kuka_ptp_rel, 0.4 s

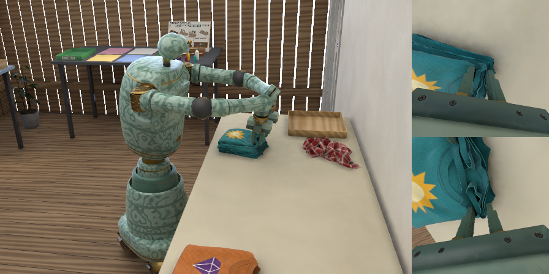R joints 105 14 -97 63 -105 102 -74, 595 -63 77, -14 14 -98, 99 1 -14, 24. L joints 99 14 -87 64 130 -110 -4, 593 67 66, -13 -10 -99, 99 0 -14, 24. Torso joints 221. Base. Camera 1050 -1886 919, -33 85 -40, 94 35 -3

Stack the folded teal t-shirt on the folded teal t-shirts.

R: PTP_REL {A1 0.08, A2 -2.02, A3 -0.29, A4 -4.85, A5 -0.66, A6 -1.40, A7 -2.22}
L: PTP_REL {A1 -0.23, A2 -2.44, A3 1.01, A4 -5.92, A5 -2.63, A6 0.66, A7 -4.03}
